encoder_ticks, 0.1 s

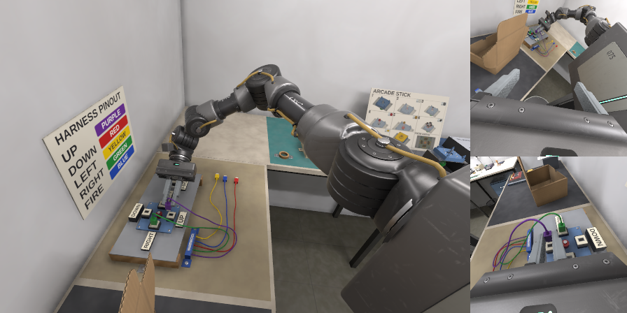R joints 81 104 -114 89 -26 60 -144, 322 -576 924, 46 75 -47, 85 -52 0, 15. L joints 75 46 -42 135 -55 30 -65, 344 79 1181, -23 -87 -44, -95 10 30, 110. Torso joints 728. Base. Camera 390 -134 1418, -42 -69 -60, -89 45 10
2971,3226,754,3057,1748,2734,407,15,2902,2573,1567,3585,1419,2392,1306,110,728,0,0,2048

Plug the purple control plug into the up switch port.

2966,3224,759,3055,1742,2734,405,0,2902,2573,1567,3585,1419,2392,1306,110,728,0,0,2048
